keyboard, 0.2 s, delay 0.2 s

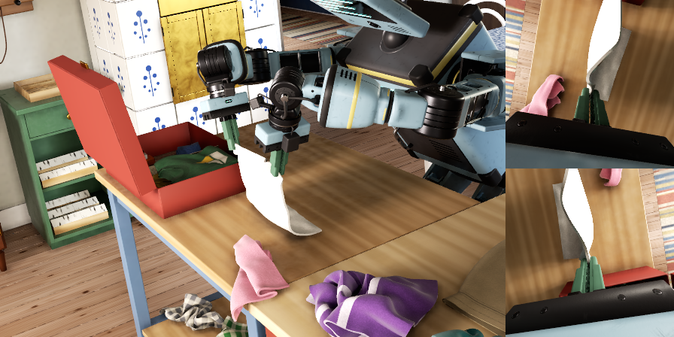R -117 620 1687, 11 95 -29, -86 -5 -51, 3. L -15 622 1504, -19 95 24, 86 5 50, 5. Base. Camera 791, -4 38 93, 99 11 0

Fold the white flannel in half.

R> a8 f13 s4 x2 L> a9 f13 s5 x5
